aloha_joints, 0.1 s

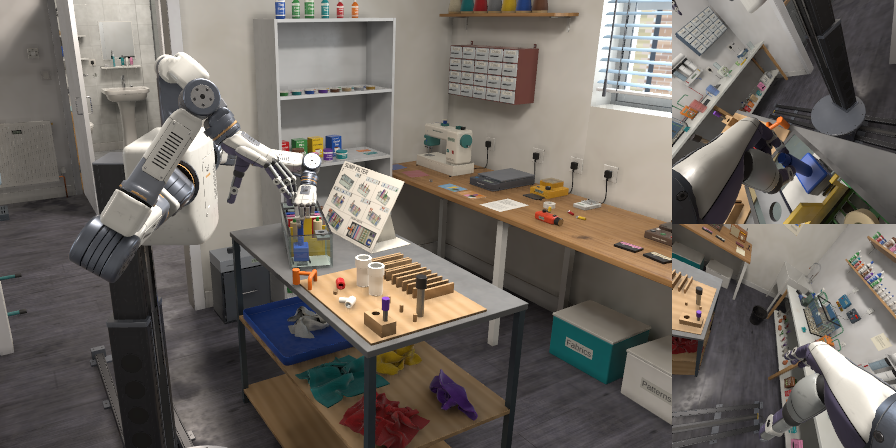R joints 133 96 -75 123 -79 107 -151, 319 -421 526, 0 0 -100, 100 0 0, 96, tips 15 -12 123, 21 106 124, 4 106 125, -13 107 122, -28 104 102. L joints -19 77 10 89 115 -91 -105, 340 491 159, -3 -2 -100, 16 99 -2, 6, tips 15 -33 124, 16 -64 125, 7 -45 63, -10 -43 56, -22 -42 51. Torso joints 833. Base. Camera 468 -1582 869, 0 95 -33, 100 0 -1
[-0.336, 1.349, 0.174, 1.551, 2.007, -1.594, -1.827, 0.06, 0.015, -0.033, 0.124, 0.016, -0.064, 0.125, 0.007, -0.045, 0.063, -0.010, -0.043, 0.056, -0.022, -0.042, 0.051, 2.313, 1.679, -1.308, 2.150, -1.377, 1.876, -2.641, 1.00, 0.015, -0.012, 0.123, 0.021, 0.106, 0.124, 0.004, 0.106, 0.125, -0.013, 0.107, 0.122, -0.028, 0.104, 0.102, 0.833, 0.000, 0.000, 0.000]

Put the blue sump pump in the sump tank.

[-0.318, 1.343, 0.153, 1.537, 2.014, -1.595, -1.833, 0.00, 0.017, -0.050, 0.119, 0.018, -0.047, 0.120, 0.007, -0.045, 0.063, -0.010, -0.043, 0.056, -0.022, -0.042, 0.051, 2.313, 1.680, -1.308, 2.150, -1.377, 1.876, -2.643, 1.00, 0.015, -0.012, 0.123, 0.021, 0.106, 0.124, 0.004, 0.106, 0.125, -0.013, 0.107, 0.122, -0.028, 0.104, 0.102, 0.833, 0.000, 0.000, 0.000]
